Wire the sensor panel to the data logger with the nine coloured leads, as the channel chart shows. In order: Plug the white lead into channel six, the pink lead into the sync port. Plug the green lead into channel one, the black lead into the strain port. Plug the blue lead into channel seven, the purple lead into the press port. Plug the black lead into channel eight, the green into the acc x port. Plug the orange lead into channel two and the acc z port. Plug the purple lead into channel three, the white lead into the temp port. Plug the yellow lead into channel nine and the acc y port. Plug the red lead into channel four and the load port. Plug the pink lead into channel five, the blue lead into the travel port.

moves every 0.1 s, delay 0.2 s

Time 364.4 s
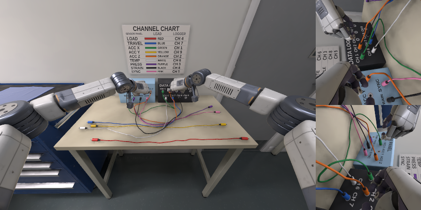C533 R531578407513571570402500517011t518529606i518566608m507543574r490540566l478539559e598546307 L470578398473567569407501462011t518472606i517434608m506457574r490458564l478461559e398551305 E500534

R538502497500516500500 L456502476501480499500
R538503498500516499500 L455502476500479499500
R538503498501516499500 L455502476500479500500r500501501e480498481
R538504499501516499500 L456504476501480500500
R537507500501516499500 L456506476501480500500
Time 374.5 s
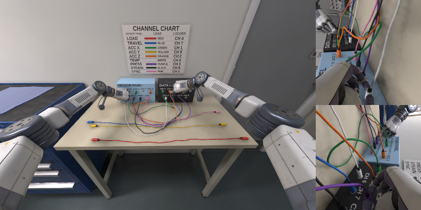C533 R533585418497569572400500495003t518534606i519558608m507544564r490543556l479541552e589556312 L443598417502570572400500503003t518467607i519443608m506455564r490457557l478459552e401565307 E500534

R501502509t501514493i503486492 L499502508t501487493i502512493
R502502509t500516492i503485491 L499502508t500485492i502514492
R502502508t500517491i504483490 L499503508t500483491i503515491
R502503509t500519489i504482488 L500504507t501482490i500517489
L500504507t502481489i501518488
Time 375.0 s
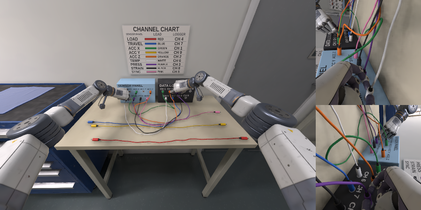C533 R533585421496569572400500495003t519533606i518558607m507545563r490543556l478542551e586557315 L442598420502570572400500503002t519466606i522443608m506455563r490457556l478458551e405565309 E500534

R502503509 L499503508
L498504508
R502503509 L498504509
R502504509
R502504510 L498504508
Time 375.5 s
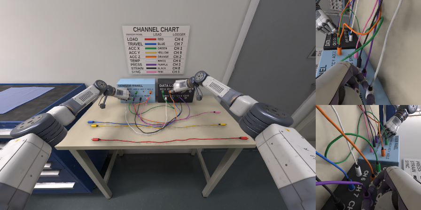C533 R533585422496569573400500495003t520533606i519558607m507545563r490543556l478542551e584557316 L442598421502570572400500503003t521467606i518443608m506455563r490457556l478458551e406565311 E500534

L498504507
R502504508 L498504507
R503504508 L498504508t498480489
R503504509
R503505510 L497505509
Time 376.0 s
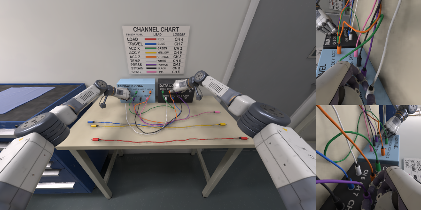C533 R533585423496569573400500495003t520533606i519558607m507545563r490543556l478542551e582557316 L442598422502569572400500503003t521467606i518443608m506455563r490457556l478458551e408565311 E500534

R503505511
L497505510
R503505512 L497505511
R504506512 L497505512
R504506513 L497506513
